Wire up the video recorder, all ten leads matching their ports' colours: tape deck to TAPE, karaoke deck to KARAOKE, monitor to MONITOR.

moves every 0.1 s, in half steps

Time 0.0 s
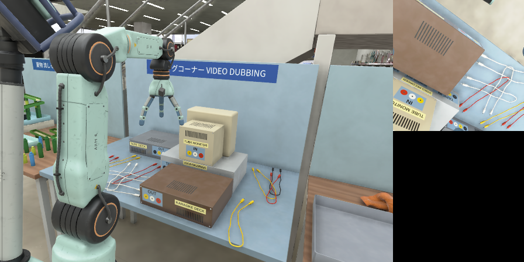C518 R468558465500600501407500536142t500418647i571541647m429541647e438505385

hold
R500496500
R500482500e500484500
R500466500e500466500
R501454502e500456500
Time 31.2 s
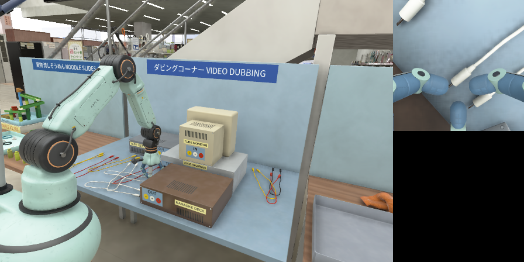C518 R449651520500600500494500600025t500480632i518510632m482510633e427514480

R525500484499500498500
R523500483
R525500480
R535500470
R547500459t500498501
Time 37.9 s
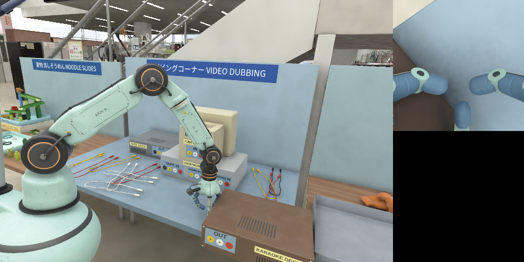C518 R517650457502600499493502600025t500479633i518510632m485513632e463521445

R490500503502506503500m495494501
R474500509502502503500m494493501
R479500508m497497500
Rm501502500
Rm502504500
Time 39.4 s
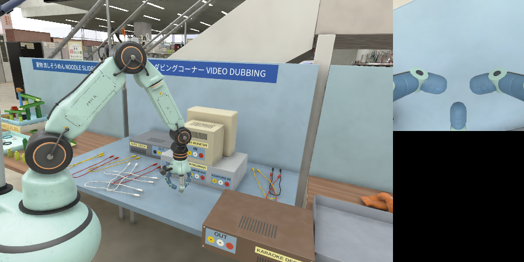C518 R484639478501600500475500597028t500478633i519511632m481511633e442504455

R399498569500476503500
R398500570500476500500
R398500570500476500500
R400500570501476502500
R400500570501474502500
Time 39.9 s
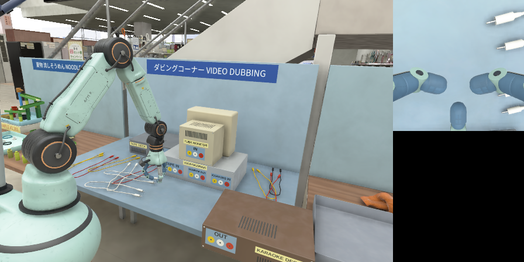C518 R456638497501600500454501589028t500478633i519511632m481511633e427501464

R401500568501474502500
R399500569501474502500
R402500569501476502500
R400500570500476503500
R399500572501476502500
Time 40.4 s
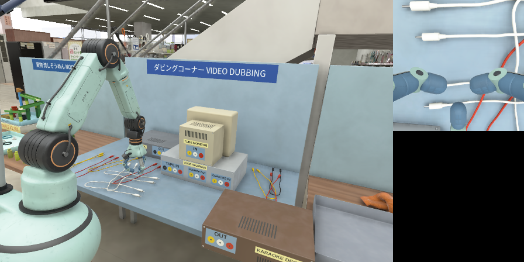C518 R432638513501600500436501577028t500478633i519511632m481511633e413502473

R399502569501476502500
R398500570501476502500
R400502570501476502500
R400504570501478502500
R400506570501480502500
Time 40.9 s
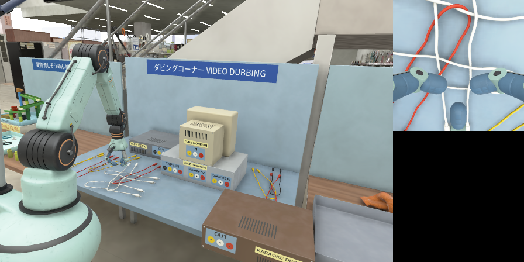C518 R401639534501600500419501559028t500478633i519511632m481511633e400507482

R400510570501480502500
R402520566501482502500
R412530559501484502500
R442542540501490502500
R474546519501494502500
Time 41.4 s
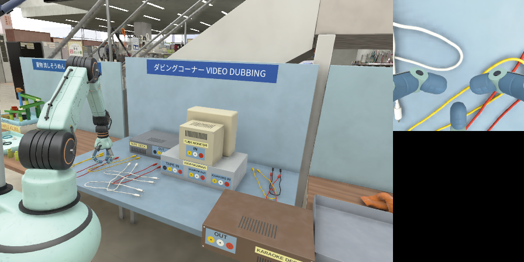C518 R377645550501600500411501546028t500478633i519511632m481511633e387519493

R495528506
R500510500
hold
R500500500
R502502499
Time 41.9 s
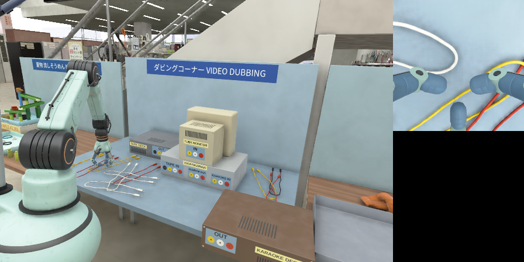C518 R376649551500600500411500545028t500478633i519511632m481511633e387521495

R501510492
R501518484
R501522482
R503522483
R503526490498498501500
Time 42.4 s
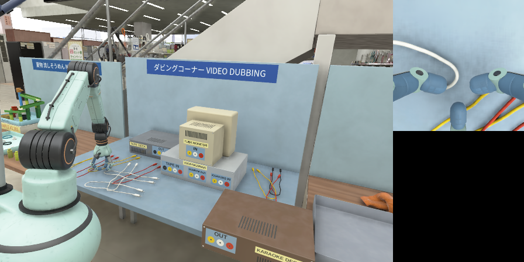C518 R377654547500600500411500545028t500478633i519511632m481511633e387522495

R500526497
R500522500500500500500
R500514500
R502508499
hold
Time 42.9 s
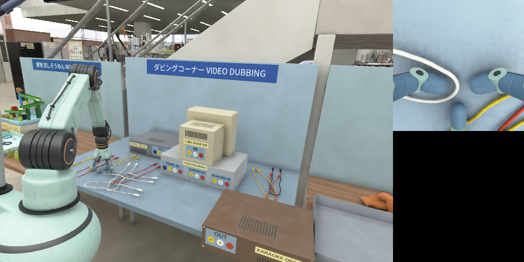C518 R377658547500600500410500544027t500478633i519511632m481511632e387525497

Rt500505500i496498500m504498500
hold
Rt500505500i496498500m504498500
Rt500504500i496498500m504498500
Rt500503500i496498500m504498500
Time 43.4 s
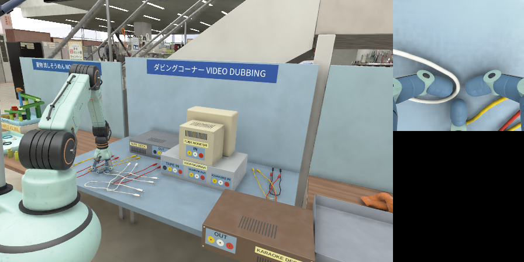C518 R377658547500600500410500544015t500485632i514508632m486508632e387525497

Rt500503500i496498500m504498500
Rt500504500i496498500m504498500
Ri496498500m504498500
Rt500504500i496498500m504498500
Rt500504500i496498500m504497500
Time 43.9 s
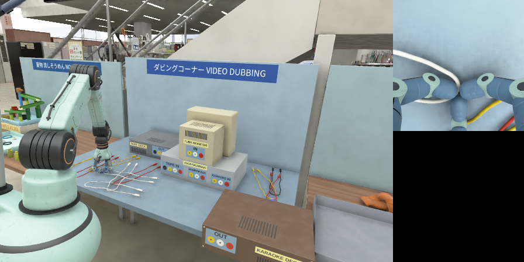C518 R377658547500600500410500544004t500490632i508505632m492505632e387525497

Rt500504500i496498500m504497500
Rt500505500i496497500m504497500
Rt500501500i495497500m500500499
Rt500502499i497498498m503498498
Rt500505496i494496495m507496495
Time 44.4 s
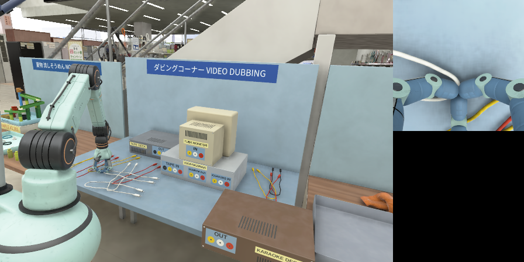C518 R377658547500600500410499544002t500491633i507505634m492505634e387525497

R500506500t500507495i491494493m510494493
R500504500t500508495i490494492m510493492
hold
Rm510494493
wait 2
R491488504
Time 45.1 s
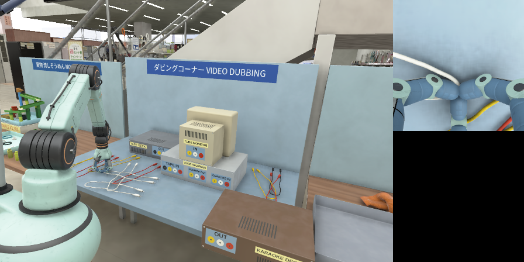C518 R377658547500600500410499544001t500492633i507505633m492505633e387525497

R478474511
R453468524t500507495
R429470535
R420470539
R419468542
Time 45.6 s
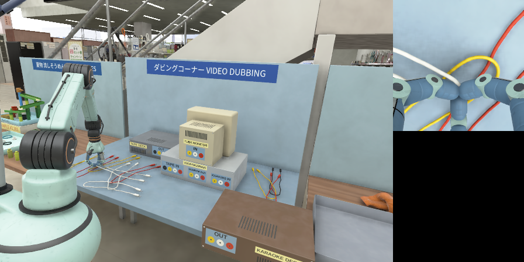C518 R363650554500600500410500544001t500492633i507504633m492505633e379525496

R422466539
R422460539
R426454537
R430446536
R439436532
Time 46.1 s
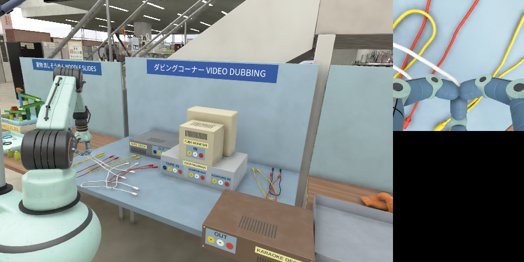C518 R342638564500600500410500544001t500492633i507504633m492505633e369529497

R448428528
R455420523
R464420519
R472432513
R481452509
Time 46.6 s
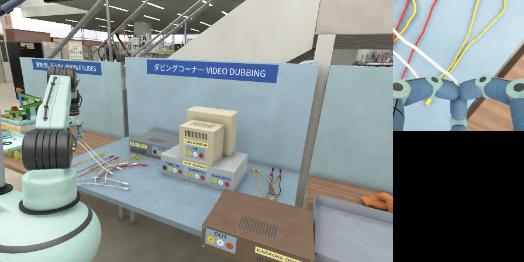C518 R331618570500600500410500544001t500492633i507504633m492505633e364528495

R490474507
hold
hold
hold
R512486493
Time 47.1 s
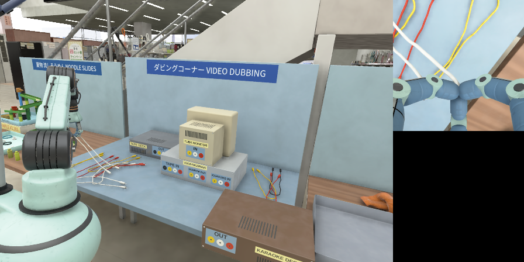C518 R330614571499600500410499544001t500492633i507504633m492505633e364528495

R529470489499500498500
R549452482
R559442476
R566438474
R570438474
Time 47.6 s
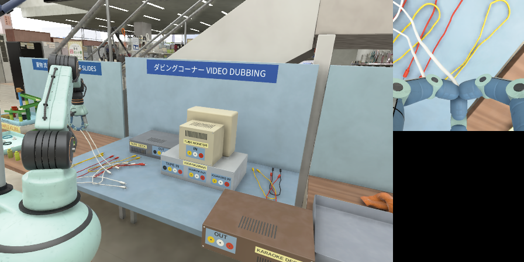C518 R343602565500600500410500544001t500492633i507504633m492505633e372515488

R572444472
R575450470
R579458469
R581464468
R584468469
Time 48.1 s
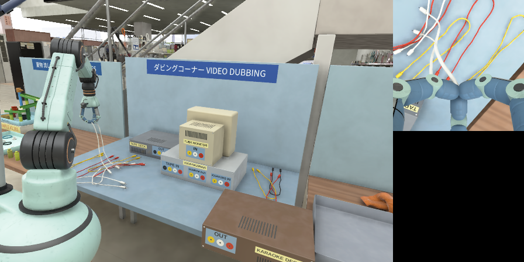C518 R361590558500600500410500545001t500492633i507504633m492505633e383502477

R585470467
R582468467
R579460469
R568444475
R555428480
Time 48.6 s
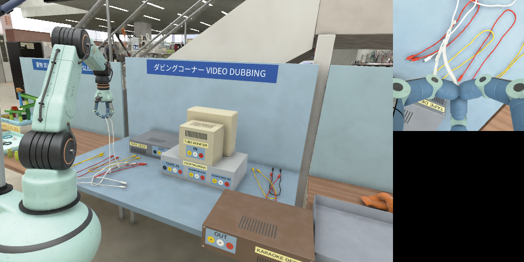C518 R385578549500600500410500544001t500492633i507504633m492505633e392494466

R534416485
R517412493
R508426497
R504448499
R503472500
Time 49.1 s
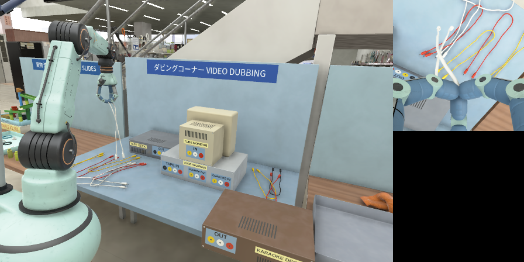C518 R390558547500600500410500544001t500492633i507504633m492505633e394491461

R500492500
hold
hold
hold
hold
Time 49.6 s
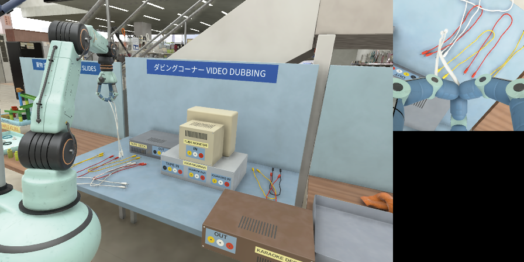C518 R390557547500600500410500544001t500492633i507504633m492505633e394491461

B500499500
B500497500
B500493500
B500490500
B500487500
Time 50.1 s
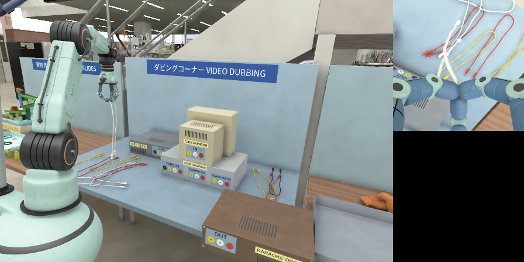C518 R392558546500600500410501544001t500492633i507504633m492505633e396491460

B500484500
B500481500
B500479500
B500477500
B500474500
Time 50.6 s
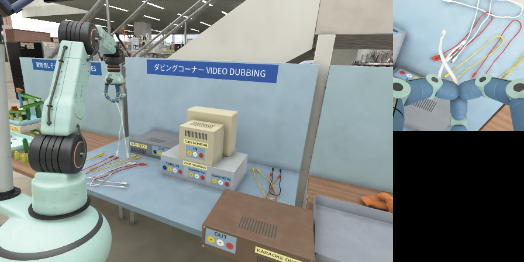C518 R402558541500600500410500544001t500492633i507504633m492505633e406491455

B501472500
B501470500
B500468500
B500466500
B500464500
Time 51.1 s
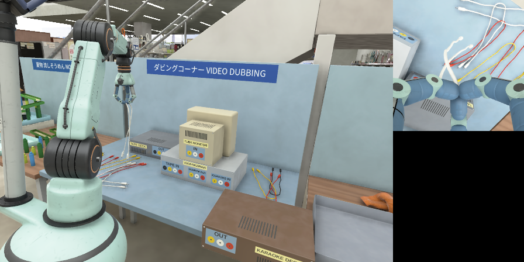C518 R417558534500600500410500544001t500492633i507504633m492505633e421491448

B500463500
B500462500
B500461500
B500462500
B501461500
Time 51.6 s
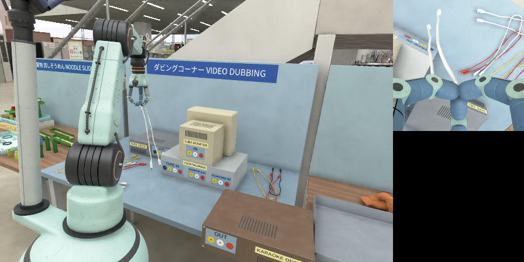C518 R436557525500600500410500544001t500492633i507504633m492505633e439491439

B501461500
B500461500
B500461499
B500461499
B500463500
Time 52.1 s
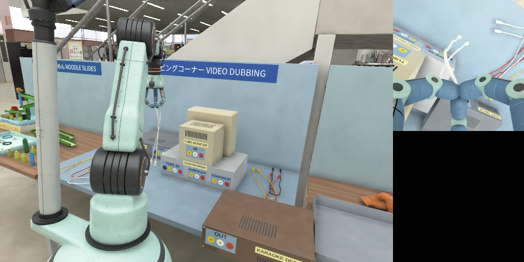C518 R455557515500600500411500545001t500492633i507504633m492505633e459491430

B500464500
B500465500
B500466500
B501468500
B501470500
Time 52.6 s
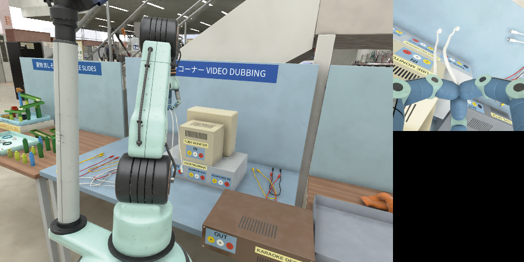C518 R471557508500600500410500545001t500492633i507504633m492505633e476491421

B500472500
B500474500
B500477500
B500479500
B500482500
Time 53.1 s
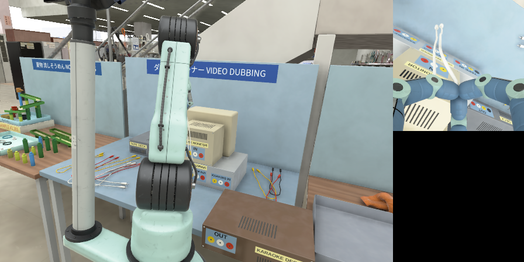C518 R485557501500600500410500545001t500492633i507504633m492505633e488491415

B500485500
B500488500
B500490500
B500493500
hold
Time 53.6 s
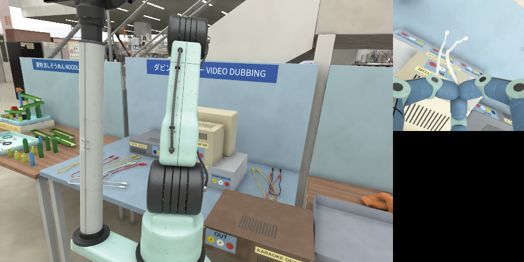C518 R490557498500600500410500545001t500492633i507504633m492505633e494491413

hold
hold
hold
hold
hold
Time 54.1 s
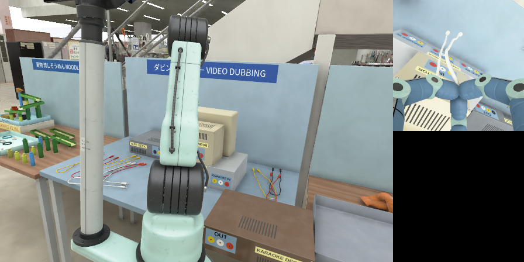C518 R490557499500600500410500545001t500492633i507504633m492505633e494491413

R520500493
R544500485
R572498477501500502500
R590498471
R599500470
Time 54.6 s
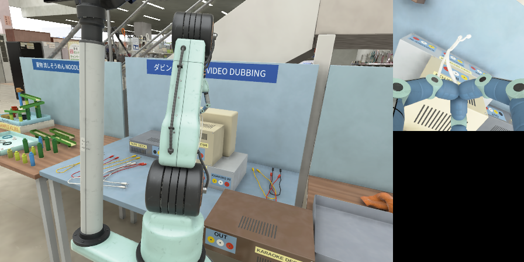C518 R504557494499600500410499544001t500492633i507504633m492505633e498489408

R599500470
R598498468
R598498468
R598500468
R599500470
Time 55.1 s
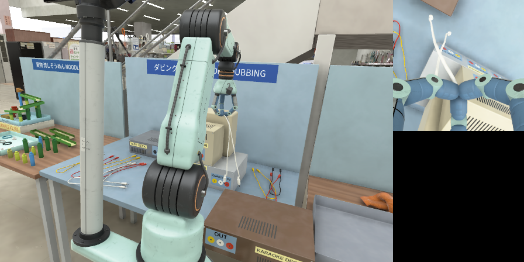C518 R531557486499600500410499544001t500492633i507504633m492505633e504488404

R599500472
R599500472
R600500471
R600500471
R602502473
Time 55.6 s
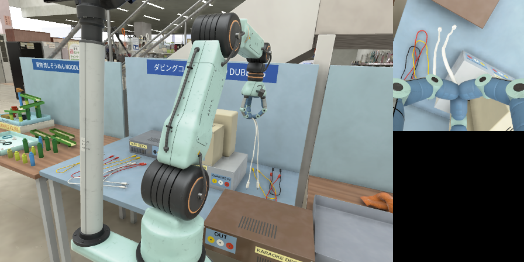C518 R556557479499600500410499544001t500492633i507504633m492505633e513490405

R600500474
R598500475
R597502474
R599502472
R594508476
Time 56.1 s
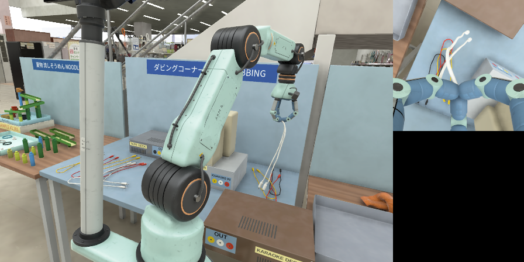C518 R586557471499600500410499544001t500492633i507504633m492505633e527496409

R564534483
R530562493
R491578501
R465588510
R455592513
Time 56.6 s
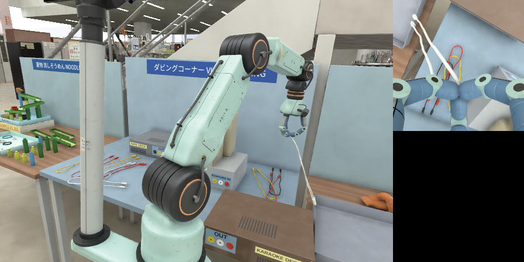C518 R592574470500600500410500544001t500492633i507504633m492505633e530499410

R452592513
R451588514
R446586515
R445582516
R440582516
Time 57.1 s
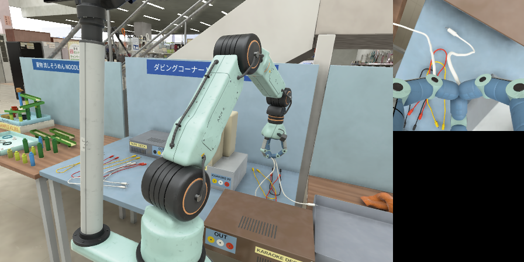C518 R579596473500600500410500544001t500492633i507504633m492505633e527500414

R439580518
R436578517
R436576517
R434578518
R434576518
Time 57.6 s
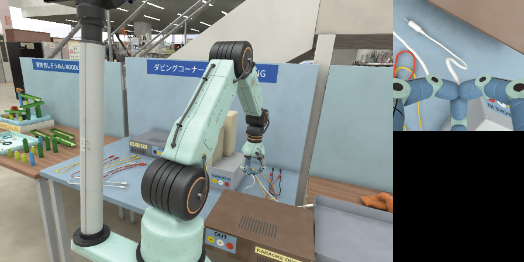C518 R560620479500600500410500545001t500492633i507504633m492505633e524504422

R433574520
R430572519
R427572519
R428570520
R428570520
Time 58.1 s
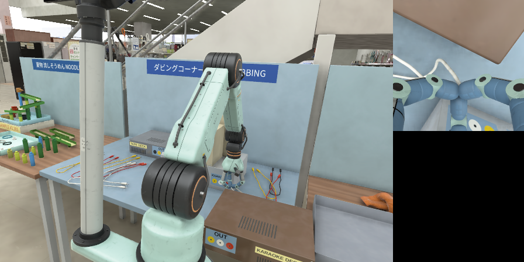C518 R541640484500600500410500545000t500492633i507504633m492505633e520511433

R428566520
R428564520
R442556515
R463542510
R481522504t500502497i496497495m505497495
